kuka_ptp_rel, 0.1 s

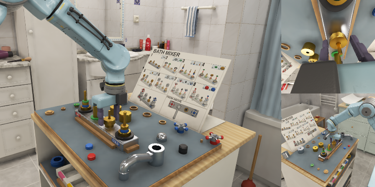R joints -15 35 -19 97 -1 58 61, 587 18 875, 0 0 -100, -100 -6 -1, 51. Torso joints 422. Base. Camera 188 -541 1179, 64 70 -30, 75 -66 4

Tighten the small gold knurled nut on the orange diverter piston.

PTP_REL {A1 1.67, A2 -0.52, A3 3.21, A4 0.42, A5 -2.22, A6 -0.53, A7 -9.25}
